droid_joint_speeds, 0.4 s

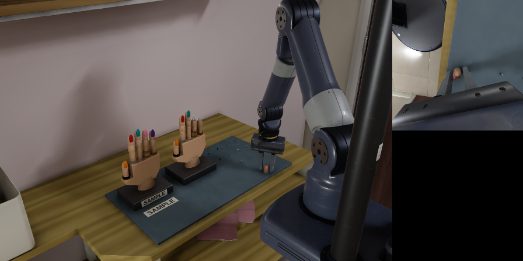R joints 24 48 107 0 25 -143, 395 -148 30, 0 0 -100, 87 49 0, 27. Torso joints 550. Base. Camera -308 746 745, 69 -56 -45, -64 -77 -3

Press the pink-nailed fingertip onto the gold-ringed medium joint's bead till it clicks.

[0.00, 0.01, 0.01, 0.00, -0.02, -0.01, 1.00, 0.000, 0.000, 0.000, 0.000]
